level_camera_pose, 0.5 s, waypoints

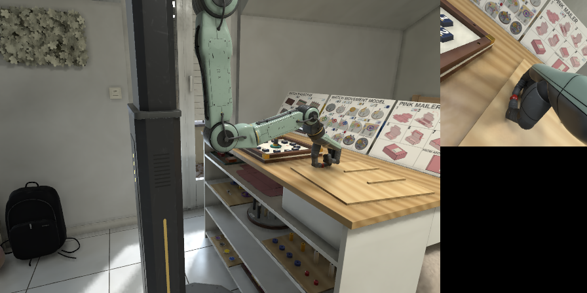R 427 364 1044, 0 100 0, 93 0 37, 2, tips 22 40 127, 24 69 130, 8 53 87, -13 49 77. Base. Camera 371, 0 25 97, 100 0 0
R607591511500600500593500537002t500500500i500500500m500500500r500500500 B500500500

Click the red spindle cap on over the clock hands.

R605581515500600500593500537000t501513495i502487494m500500492r500501494
